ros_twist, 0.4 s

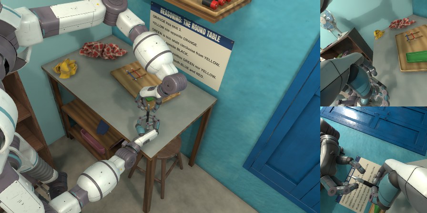R 570 192 105, 13 96 25, 99 -14 2, 0, tips 24 43 134, 27 68 136, 8 56 79. L 569 183 176, 0 0 -100, 83 -56 0, 34, tips 21 -31 153, 34 -84 155, 9 -86 154. Base. Camera 368 -681 1110, 20 67 -72, 98 -20 8

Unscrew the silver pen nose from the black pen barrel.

right_twist: {linear: {x: 0.000, y: 0.000, z: 0.000}, angular: {x: 0.00, y: 0.00, z: 0.00}}
right_gripper: {position: 0.000}
right_thumb: {thumb_x: 0.000, thumb_y: 0.000, thumb_z: 0.000}
right_index: {index_x: 0.000, index_y: 0.000, index_z: 0.000}
right_middle: {middle_x: 0.000, middle_y: 0.000, middle_z: 0.000}
left_twist: {linear: {x: -0.005, y: 0.004, z: -0.007}, angular: {x: 0.00, y: 0.00, z: -0.10}}
left_gripper: {position: 0.018}
left_thumb: {thumb_x: 0.000, thumb_y: -0.012, thumb_z: 0.000}
left_index: {index_x: 0.000, index_y: 0.018, index_z: 0.000}
left_middle: {middle_x: 0.000, middle_y: 0.016, middle_z: 0.000}
cmd_vel: {linear: {x: 0.000, y: 0.000}, angular: {z: 0.000}}
